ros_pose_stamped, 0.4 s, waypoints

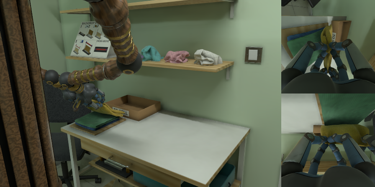R 576 324 168, 75 0 -67, 47 71 53, 11, tips 0 -15 175, 12 -2 173, 1 15 175, -13 2 174. L 577 465 168, 75 0 -67, 47 71 53, 12, tips 0 17 176, 11 -3 173, -2 -14 174, -15 4 175. Base. Camera -357 -725 617, 76 59 -28, 61 -79 -4
right_pose: {position: {x: 0.5764, y: 0.3237, z: 0.1678}, orientation: {x: 0.347, y: 0.844, z: 0.156, w: 0.378}}
right_gripper: {position: 0.0110}
right_thumb: {thumb_x: 0.0000, thumb_y: -0.0153, thumb_z: 0.1747}
right_index: {index_x: 0.0125, index_y: -0.0023, index_z: 0.1730}
right_middle: {middle_x: 0.0005, middle_y: 0.0153, middle_z: 0.1747}
right_ring: {ring_x: -0.0127, ring_y: 0.0015, ring_z: 0.1737}
left_pose: {position: {x: 0.5772, y: 0.4649, z: 0.1677}, orientation: {x: 0.349, y: 0.843, z: 0.156, w: 0.378}}
left_gripper: {position: 0.0117}
left_thumb: {thumb_x: 0.0000, thumb_y: 0.0169, thumb_z: 0.1760}
left_index: {index_x: 0.0107, index_y: -0.0032, index_z: 0.1727}
left_middle: {middle_x: -0.0022, middle_y: -0.0145, middle_z: 0.1743}
left_ring: {ring_x: -0.0147, ring_y: 0.0038, ring_z: 0.1750}
base: {forward: 0.0000, left: 0.0000, turn_left: 0.000}

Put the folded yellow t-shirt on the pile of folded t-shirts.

right_pose: {position: {x: 0.5403, y: 0.3246, z: 0.1170}, orientation: {x: 0.347, y: 0.840, z: 0.160, w: 0.386}}
right_gripper: {position: 0.0000}
right_thumb: {thumb_x: 0.0000, thumb_y: -0.0004, thumb_z: 0.1649}
right_index: {index_x: -0.0088, index_y: 0.0001, index_z: 0.1589}
right_middle: {middle_x: -0.0002, middle_y: -0.0087, middle_z: 0.1586}
right_ring: {ring_x: 0.0083, ring_y: 0.0000, ring_z: 0.1588}
left_pose: {position: {x: 0.5415, y: 0.4656, z: 0.1171}, orientation: {x: 0.347, y: 0.838, z: 0.160, w: 0.389}}
left_gripper: {position: 0.0000}
left_thumb: {thumb_x: 0.0000, thumb_y: 0.0001, thumb_z: 0.1655}
left_index: {index_x: -0.0095, index_y: -0.0001, index_z: 0.1582}
left_middle: {middle_x: 0.0003, middle_y: 0.0100, middle_z: 0.1582}
left_ring: {ring_x: 0.0100, ring_y: 0.0000, ring_z: 0.1580}
